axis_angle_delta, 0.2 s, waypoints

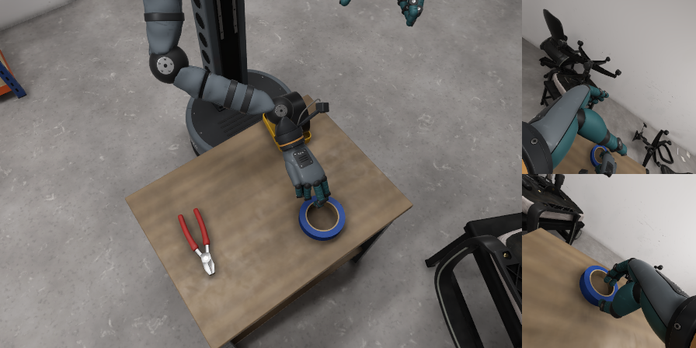R 547 -134 58, 29 -3 -96, 95 -12 29, 35, tips 15 22 124, 23 71 125, 7 72 125, -10 40 66, -21 39 59. L 448 29 453, 57 -74 -35, -80 -60 -3, 96, tips 15 12 123, 21 -106 124, 4 -106 125, -13 -107 122, -28 -104 102. Camera 797 -462 900, -39 27 -88, 57 82 0

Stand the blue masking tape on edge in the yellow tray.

right position: 0.1 -0.1 -0.4; rotation: -0.31 -0.69 -0.66 0.2; gripper: 3.5; thumb: 0.0 0.1 0.0; index: 0.0 0.0 0.0; middle: 0.0 -0.1 0.0; ring: 0.0 0.0 0.0; little: 0.0 0.0 -0.1
left position: 0.0 -0.1 0.0; rotation: -0.36 -0.88 -0.31 0.1
